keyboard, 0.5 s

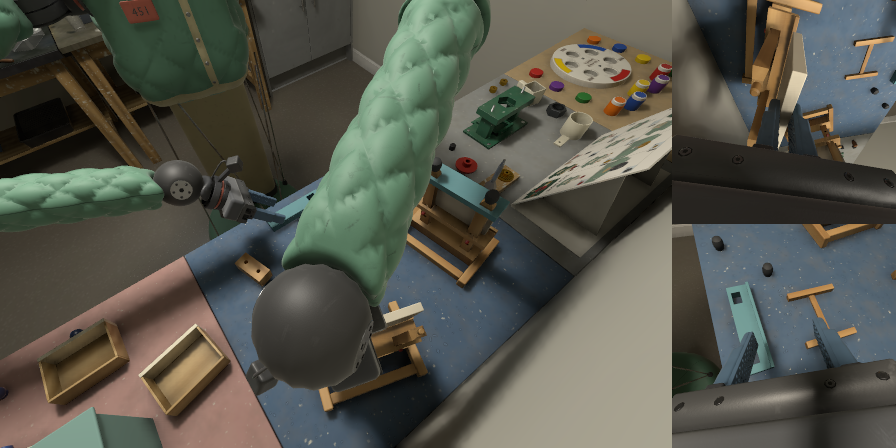R -169 594 436, 74 65 15, 42 -28 -86, 65. L 7 437 118, 17 96 24, -31 -18 94, 11. Camera 691, -4 83 55, 100 4 0

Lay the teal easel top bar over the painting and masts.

R> a28 f28 w4 i14 q7 l4 L> x11
